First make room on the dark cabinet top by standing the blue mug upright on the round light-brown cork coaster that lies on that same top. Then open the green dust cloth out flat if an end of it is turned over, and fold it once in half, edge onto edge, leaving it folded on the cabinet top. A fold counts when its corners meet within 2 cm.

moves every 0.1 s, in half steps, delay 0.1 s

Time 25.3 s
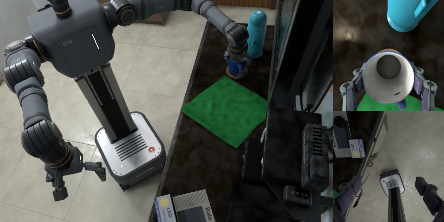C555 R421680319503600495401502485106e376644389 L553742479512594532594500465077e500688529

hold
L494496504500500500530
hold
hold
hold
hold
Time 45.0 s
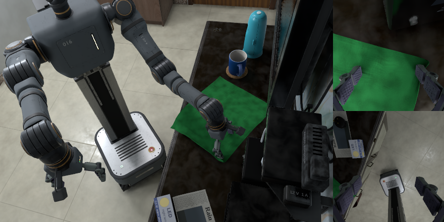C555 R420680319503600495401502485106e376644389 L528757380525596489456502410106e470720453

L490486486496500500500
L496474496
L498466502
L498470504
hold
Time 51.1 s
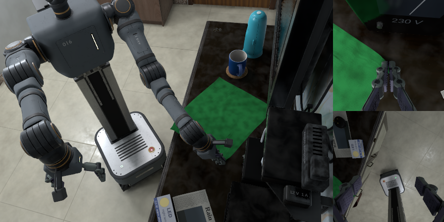C555 R420680319503600495401502485106e376644389 L522754363544590495485502401002e461709439

L500482520502500508500
L502464536502500516500
L504444560502498528500
L504440578500500536500
L508444596492502536500
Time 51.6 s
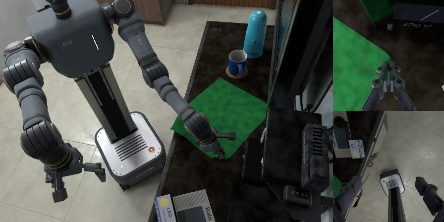C555 R420680319503600495401502485106e376644389 L522748369534594496485502401002e463710441

L512454608484506528500
L514466620474510520500
L516474626468512514500
L518478630464514510500
L522482628466516508500
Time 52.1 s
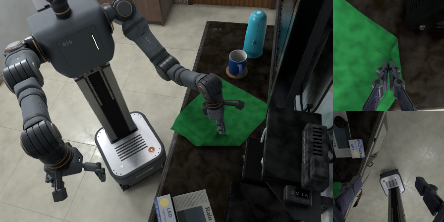C555 R420680319503600495401502485106e376644389 L525740392518596479481483403002e474723461

L526488628478520506500
L532494626496524502500
L542502622510528498500
L552506616520530494500
L560508596522530488500
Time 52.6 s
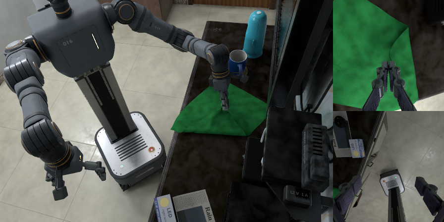C555 R421680319503600495401502485106e376644389 L534740421512595470464476410002e493718504

L564506574520528482500
L566504548518528476500
L570502532518528472500
L568500518518530468500
L564502508520530468500
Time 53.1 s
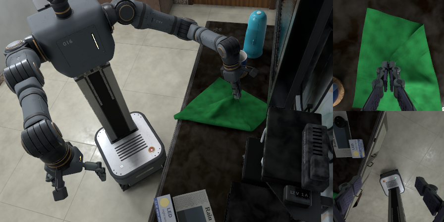C555 R421680319503600495401502485106e376644389 L549741431521596480443496418002e496714508

L558504502522528468500
L552506498526526470500
L548506494528526472500
L546508490528528472500
L546510486526528470500
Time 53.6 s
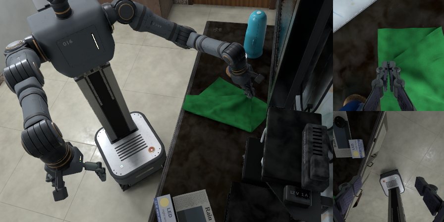C555 R421680319503600495401502485106e376644389 L560743431536593490430519431002e494717500

L548512484524528468500
L550512482522528468500
L548514480520530468500
L546516478512532468500
L542516476504534468500
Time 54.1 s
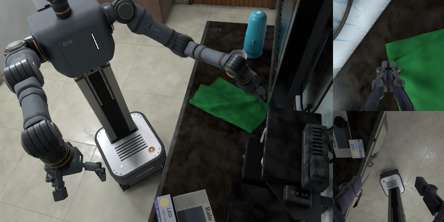C555 R421680319503600495401502485106e376644389 L571746428553585495425545452002e491721491

L536514478498534468500
L530512482496530472500
L518506488496520480500
hold
L498498496498504496500
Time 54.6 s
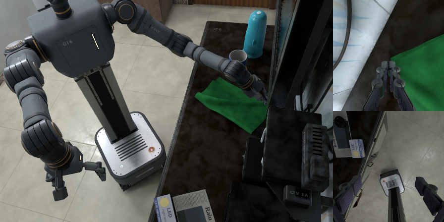C555 R421680319503600495401502485106e376644389 L578750424566573483426559467002e489724494

L496496498
hold
hold
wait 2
L498496498
L498496496
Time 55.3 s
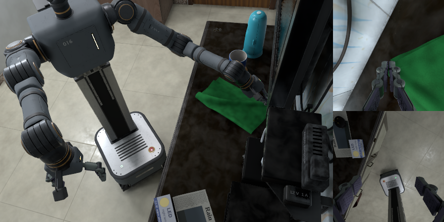C555 R421680319503600495401502485106e376644389 L578750423566573482426559467002e489724495

hold
hold
hold
L474488502498494512500
L450478502498486524500
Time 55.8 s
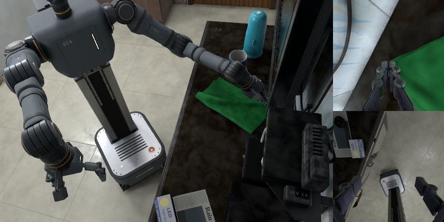C555 R421680319503600495401502485106e376644389 L578750423566573482426559467002e489724494

L432468502496478534500
L422466502496476538500
L418466500492474538500
L414470500490474538500
L412472498484472538500
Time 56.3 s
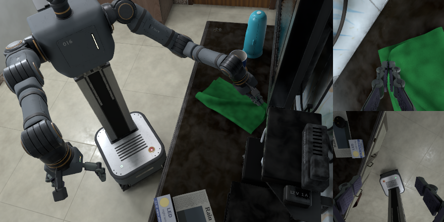C555 R420680319503600495401502485106e376644389 L564744423550586487421539453002e490723492

L408476496480472536500
L406480494476472534500
L404484490476472534500
L404486484474472530500
L402492474474472526500
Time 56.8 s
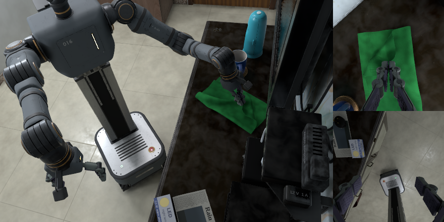C555 R421680319503600495401502485106e376644389 L546740421531593482426512434002e491722495

L396496458472470516500
L390502440470468510500
L390506426468466504500
L398508418470464502500
L422510410478460502500
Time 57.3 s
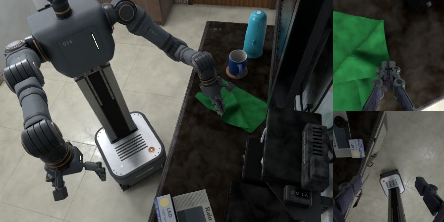C555 R421680319503600495401502485106e376644389 L524741410528591469443490419002e483729494

L446510404488456502500
L470510400498458508500
L486510402504464514500
L500510406508474524500
L512512412510482532500
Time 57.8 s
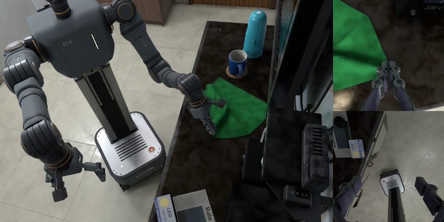C555 R420681319503600495401502485106e376644389 L515743389531591473469483406002e464735468

L520514418508488536500
L526516424506492536500
L526520428504496530500
L524522434502496524500
L520522442500498514500
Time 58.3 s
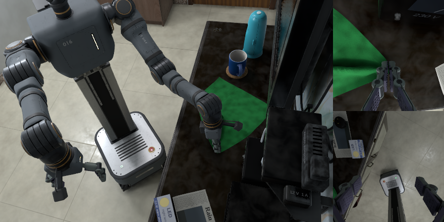C555 R421680319503600495401502485106e376644389 L520748370509598482481484403002e471711447

L514520454
L508514472
hold
hold
L500498506500500500500
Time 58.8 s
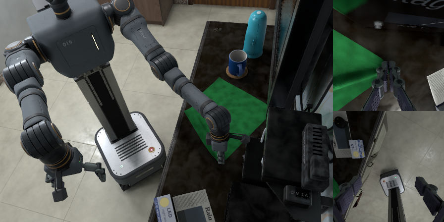C555 R420680319503600495401502485106e376644389 L522752363506598482482483403002e473700442

hold
hold
hold
L496502506
L496506506500500500516
L496504506
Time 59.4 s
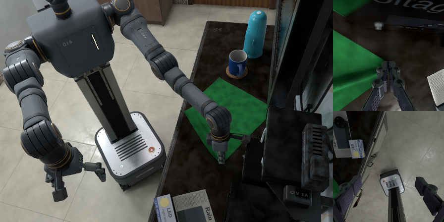C555 R420680319503600495401502485106e376644389 L522752363506598482482483403002e473700442

hold
L496496504
L496492506
L496472508
L496454514498500500491
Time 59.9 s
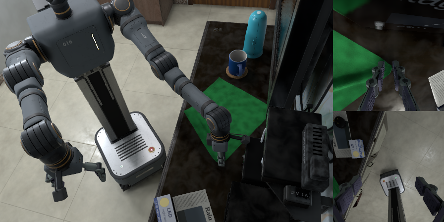C555 R421680319503600495401502485106e376644389 L522752363506598482482483403018e473700442

L504448530496500500489
L510458552494504498500
L524478580490508496500
L532496604488512494500
L534506620488518490500
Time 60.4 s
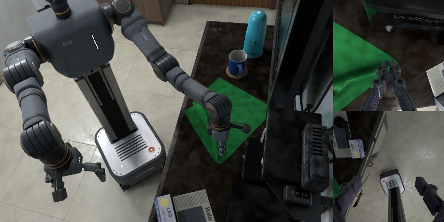C555 R420680319503600495401502485106e376644389 L524744370507597478480480404003e475709448

L528508626490524486500
L514504630496534482500
L502498630500544478500
L486494630506554474500
L472494628510562474500
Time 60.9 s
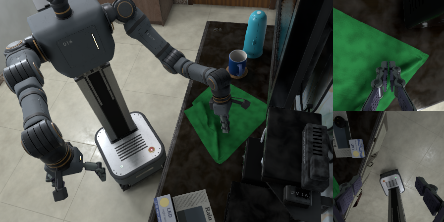C555 R421680319503600495401502485106e376644389 L530745396512595470460477411003e481726474

L458494622516570476500
L448496612520574480500
L446506594520568486500
L450516576518558490500
L466530550514540494500
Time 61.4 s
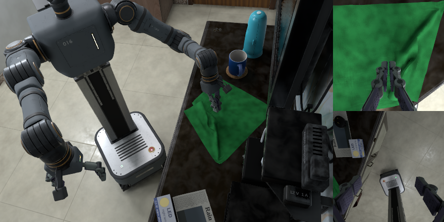C555 R421680319503600495401502485106e376644389 L522745420515595472421495439003e488725505

L480538528
L490530512
hold
hold
hold
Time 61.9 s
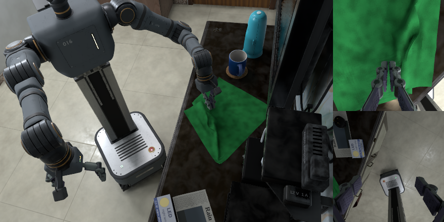C555 R421680319503600495401502485106e376644389 L518751426513596476411500454003e488722514

hold
L494506500
L490512498
L490516498
L492512498500500500510
L492506498498500502500
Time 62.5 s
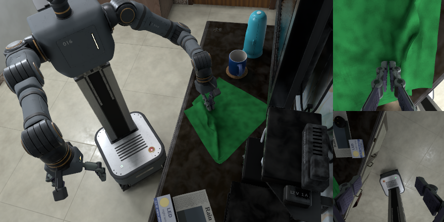C555 R421680319503600495401502485106e376644389 L517753426513596476411500454003e487725514

L490502498498500502523
L486500498
L482500496500500502521
L480500492
L480502492500498500524
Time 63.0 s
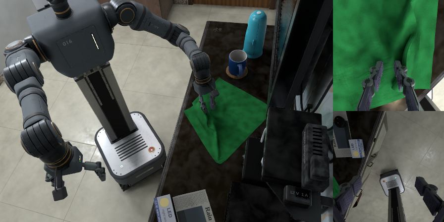C555 R420680319503600495401502485106e376644389 L515753425512596475411499454032e486725513

L480502492
L480504492500500500521
L480504490
L480504490500500500519
L482504490
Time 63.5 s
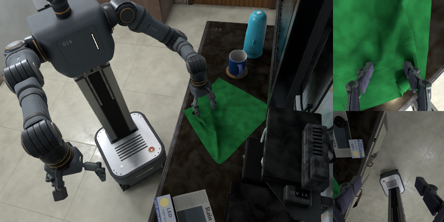C555 R420680319503600495401502485106e376644389 L511754423512596475411499454071e481731508

L484506490500500500516
L484506492
L486506492500500500514
L486508492
L486508492498500500511
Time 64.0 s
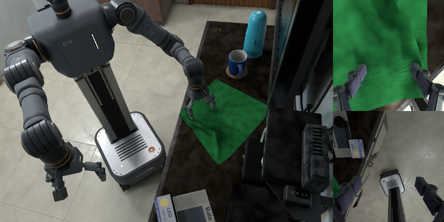C555 R421680319503600495401502485106e376644389 L508756421511596475411499454095e478734506

L488508494
L490508494
L492504496500500500500
hold
L496498500502500498500
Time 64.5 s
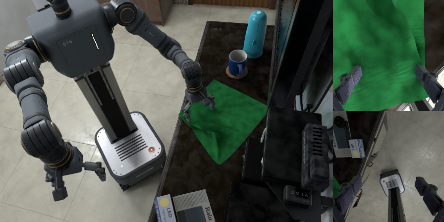C555 R420680319503600495401502485106e376644389 L506758419512596475411499453106e475736503

L496494500502500494500
L490492496
L482492494502500496500
L474494490
L474496490
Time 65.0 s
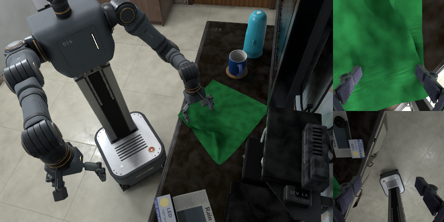C555 R421680319503600495401502485106e376644389 L504757418514596476411501454106e471739500

L480492492500500502500
L488486496498500504500
L496474500
L498466502
L500470502
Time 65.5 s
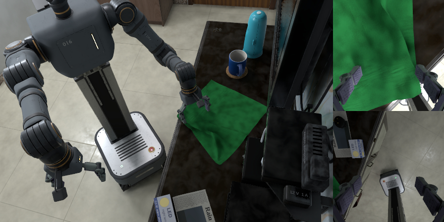C555 R420680319503600495401502485106e376644389 L501754416513596476411500454106e470739497

hold
hold
hold
hold
hold
L502476488492488494460
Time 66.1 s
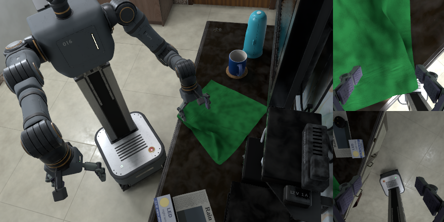C555 R420680319503600495401502485106e376644389 L502752416513596476411500454106e471739497

L508456472484474488460
L516450444476458480460
L520466426472450476460
L518496432476456480468
L510522454484470486500
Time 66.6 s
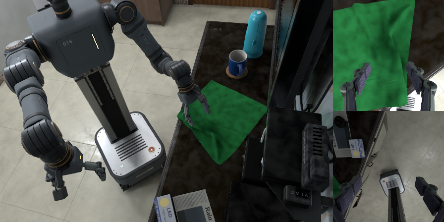C555 R420680319503600495401502485106e376644389 L505745407529590468425501434069e465741488

L504524480
L500516496
hold
L500502502498500498500
hold
